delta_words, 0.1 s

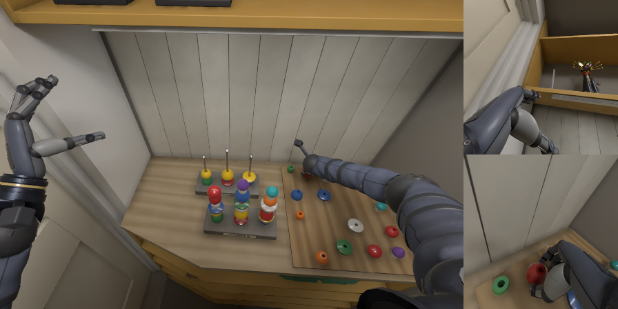R 343 738 579, -13 96 26, 89 0 46, 27, tips 15 16 124, 15 73 125, 7 44 68, -10 40 60, -21 39 55. L -293 234 327, 49 3 87, 48 82 -30, 96, tips 15 12 123, 21 -106 124, 4 -106 125, -13 -107 122, -28 -104 102. Camera 787, 0 73 68, 100 0 0

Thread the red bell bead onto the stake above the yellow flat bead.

R left 19 up 40 near 3 ccw 6 close 14t501518497i502483496m500500498r500501497l500501498 L near 1 tipaway 0
